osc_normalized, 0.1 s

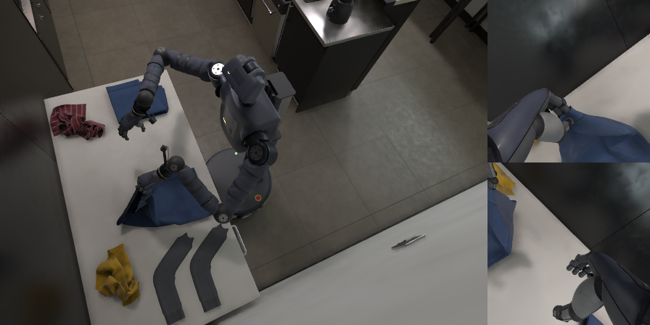R 542 -185 972, 0 0 -100, 99 15 0, 69, tips 15 4 125, 21 89 125, 4 89 126, -13 90 122, -28 92 108. L 579 88 956, 31 -1 -95, -95 3 -31, 0, tips 15 -51 120, 23 -59 126, 4 -57 125, -13 -52 122, -28 -53 109. Base. Camera 489 631 2252, -27 -33 -90, -90 42 11

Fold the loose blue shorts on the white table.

[0.000, 0.000, 0.000, 0.000, 0.000, 0.000, -0.45, 0.000, 0.000, 0.000, 0.000, 0.000, 0.000, 0.000, 0.000, 0.000, 0.000, 0.000, 0.000, 0.000, 0.000, 0.000, 0.000, 0.000, 0.000, 0.000, 0.000, 0.000, 1.00, 0.000, 0.000, 0.000, 0.000, 0.000, 0.000, 0.000, 0.000, 0.000, 0.000, 0.000, 0.000, 0.000, 0.000, 0.000, -0.162, 0.000, 0.003]
